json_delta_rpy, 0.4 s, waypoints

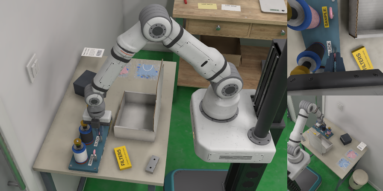R 565 81 81, -1 0 -100, -99 11 1, 5. Base. Camera 361 985 1182, 1 -72 -70, -100 -2 0

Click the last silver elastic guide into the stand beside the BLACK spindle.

{"arm": {"position": {"x": -0.6, "y": -0.1, "z": -11.2}, "rotation": {"roll": 0.1, "pitch": 0.0, "yaw": 0.1}, "grip": 0.00}}
